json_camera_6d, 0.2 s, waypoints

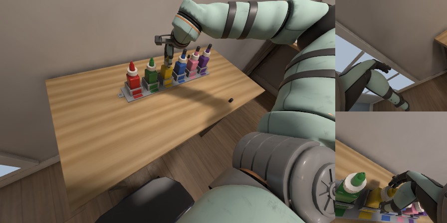R 2 -214 486, -16 54 83, -15 -84 52, 45, tips 12 11 104, 18 69 105, 4 69 105. L -501 57 7, -17 54 83, 75 61 -24, 81, tips 13 10 103, 18 -89 104, 3 -90 105. Base. Camera 406, 17 -54 -83
{"right": {"position": [0.002, -0.214, 0.486], "rotation": [-0.976, 0.038, -0.216, -0.147, -0.843, 0.518], "gripper": 0.045, "thumb": [0.012, 0.011, 0.104], "index": [0.018, 0.069, 0.105], "middle": [0.004, 0.069, 0.105]}, "left": {"position": [-0.501, 0.057, 0.007], "rotation": [0.634, -0.583, 0.508, 0.755, 0.610, -0.242], "gripper": 0.081, "thumb": [0.013, 0.010, 0.103], "index": [0.018, -0.089, 0.104], "middle": [0.003, -0.090, 0.105]}, "base": [0.000, 0.000, 0.000]}

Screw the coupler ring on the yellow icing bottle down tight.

{"right": {"position": [0.003, -0.215, 0.487], "rotation": [-0.815, 0.392, -0.427, -0.554, -0.743, 0.375], "gripper": 0.040, "thumb": [0.013, 0.015, 0.104], "index": [0.018, 0.067, 0.105], "middle": [0.004, 0.067, 0.105]}, "left": {"position": [-0.501, 0.057, 0.007], "rotation": [0.634, -0.583, 0.509, 0.755, 0.610, -0.242], "gripper": 0.081, "thumb": [0.013, 0.010, 0.103], "index": [0.018, -0.089, 0.104], "middle": [0.003, -0.090, 0.105]}, "base": [0.000, 0.000, 0.000]}
